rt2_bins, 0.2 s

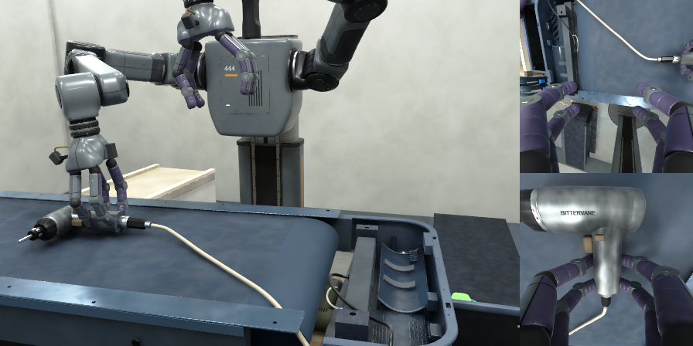R 737 -104 248, -1 13 -99, -99 -16 -2, 37, tips 23 -26 175, 22 30 176, -22 25 175, -22 -23 174. L 644 139 503, 5 23 -97, 5 -97 -23, 97, tips 22 58 176, 22 -58 176, -22 -57 176, -22 58 176. Camera 1568 538 582, -92 -32 -24, -32 95 -3

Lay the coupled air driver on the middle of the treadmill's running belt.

0 128 128 123 128 128 128 219 128 128 128 128 128 128 128 128 128 128 128 128 128 128 128 128 128 128 92 128 128 128 128 128 128 128 128 128 128 128 128
